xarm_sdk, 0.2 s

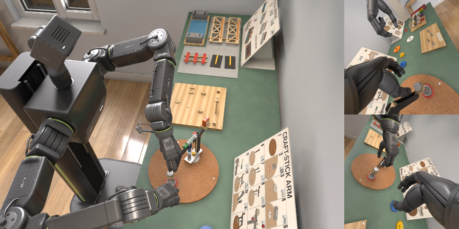R 483 -306 226, 0 0 -100, 56 83 0, 31, tips 13 17 104, 20 61 105, 5 60 105, -8 34 56, -18 33 50. L 456 -139 160, 3 -1 -100, -55 84 -2, 36, tips 12 -15 105, 19 -63 106, 5 -63 106, -8 -34 56, -18 -33 49. Base. Camera 604 -599 1014, -16 62 -77, 98 20 -5
right.set_servo_cartesian([482.9, -305.7, 226.1, 179.8, -0.1, 145.9])
right.set_gripper_position(324)
right.move_thumb(12.6, 17.3, 104.0)
right.move_index(20.1, 60.9, 105.4)
right.move_middle(5.2, 60.5, 105.3)
right.move_ring(-8.0, 33.7, 55.7)
right.move_little(-18.3, 32.9, 49.5)
left.set_servo_cartesian([456.1, -139.2, 160.2, -178.6, 0.9, -146.9])
left.set_gripper_position(382)
left.move_thumb(12.4, -14.6, 104.8)
left.move_index(19.4, -63.5, 105.9)
left.move_middle(5.1, -63.4, 105.6)
left.move_ring(-8.4, -33.9, 55.6)
left.move_little(-17.9, -33.3, 49.2)
base.move(0.0, 0.0, 0.0)

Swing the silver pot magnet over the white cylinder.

right.set_servo_cartesian([482.9, -305.7, 226.1, 179.8, 0.0, 145.8])
right.set_gripper_position(329)
right.move_thumb(12.6, 17.4, 104.0)
right.move_index(20.3, 61.3, 105.7)
right.move_ring(-8.1, 34.0, 55.0)
right.move_little(-18.0, 32.9, 48.9)
left.set_servo_cartesian([455.0, -139.5, 216.6, -178.7, 0.8, -147.0])
left.set_gripper_position(386)
left.move_thumb(12.5, -14.5, 104.8)
left.move_ring(-8.4, -34.0, 54.9)
left.move_little(-17.8, -33.3, 49.7)
base.move(0.0, -0.1, 0.0)
